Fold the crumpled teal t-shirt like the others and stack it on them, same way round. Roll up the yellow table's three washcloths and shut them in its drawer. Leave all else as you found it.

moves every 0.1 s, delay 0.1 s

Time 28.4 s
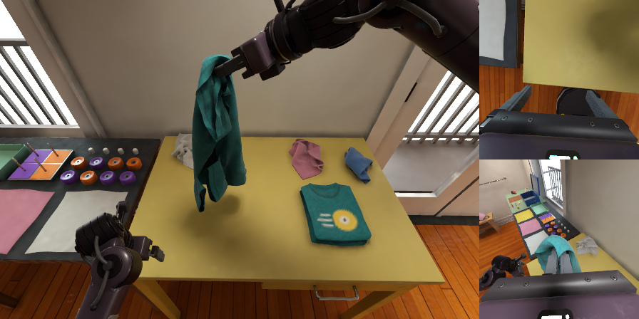C545 R492553357427554542551502586004e600546291 L433664309500598517600500500110e433630216 E500545

R508500504498513498500e497490500
R508500504499513498500
R508499504499513497500
R508500504498512497500
R508500505498512498500
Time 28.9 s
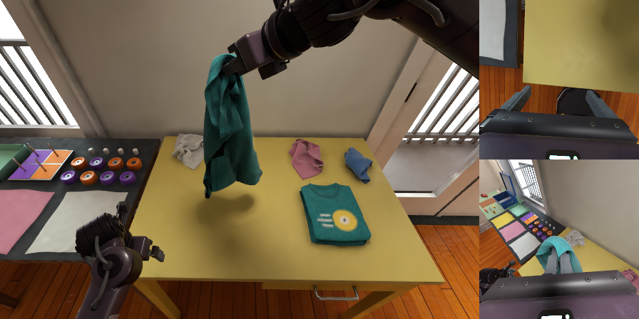C545 R497554360444560557572502570004e598540292 L433664309500598518600500500110e433630216 E500545

R508500505499513498500
R508500504499513497500
R508499503498513497500
R508499503498512498500e490485500
R505499501499507499500e495490499
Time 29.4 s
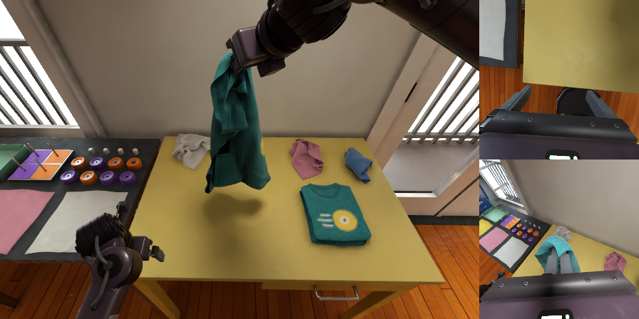C546 R501554363461564566586500550004e593534293 L433664309500598517600500500110e433630216 E500545

R502499499e498497500
Re499499500
hold
hold
hold
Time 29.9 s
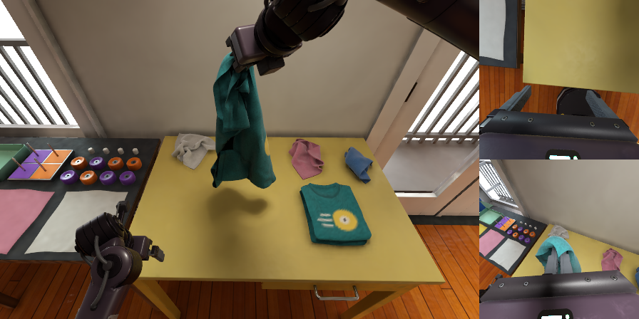C546 R502554364463564567587500549004e592532292 L433664309500598517600500500110e432630216 E500545

hold
hold
L500499500501501501500
L498499503502502502500
L496498506503502504500
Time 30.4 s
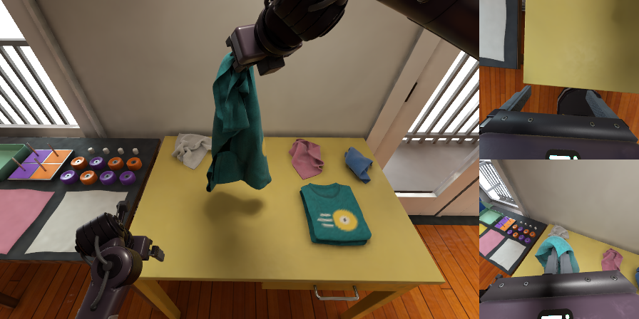C545 R502554364463564567587500549004e592533292 L433664310499598519600502499110e433630216 E500545

L495497509505503506500
L494497512507505507500
L494495515508507509500
L493493518509508511500
L493490521511510512500
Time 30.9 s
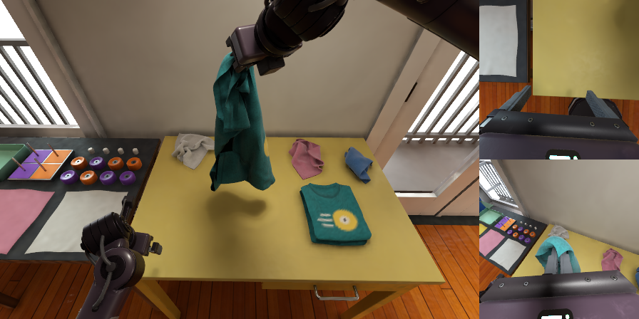C545 R502554364463564567587500549004e592533292 L429662318486594532598518489110e429629217 E500545

L494488523513511513500
L496484526515512514500
L500480528516513515500e494498502
L504476530517513516500e491498503
L508471532519514516500
